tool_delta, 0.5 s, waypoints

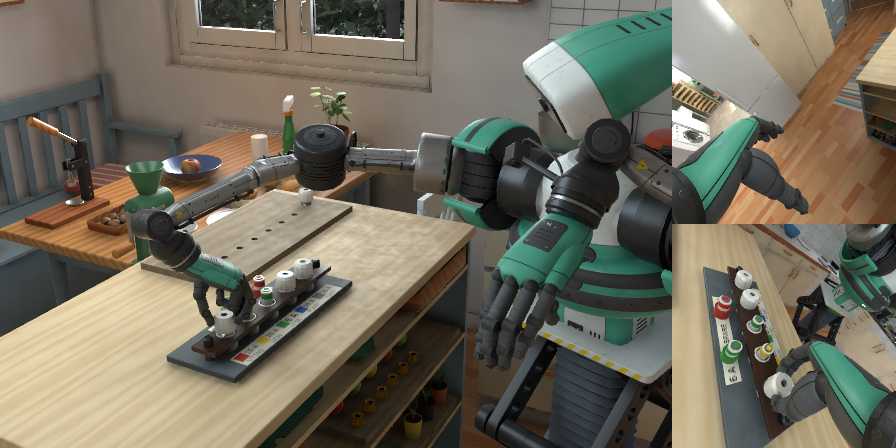R -210 672 1227, 0 100 1, 96 0 26, 31, tips 14 23 124, 24 68 125, 7 70 126, -10 42 57, -22 41 52. L 195 449 771, 0 100 0, 77 0 64, 96, tips 15 12 123, 21 -106 124, 4 -106 125, -13 -107 122, -28 -104 102. Base. Camera 747, -1 38 93, 100 2 0

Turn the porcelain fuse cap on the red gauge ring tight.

R500499501500499619485t503517496i499492498m499490497r500501499l501500500 L500500500 B500500500
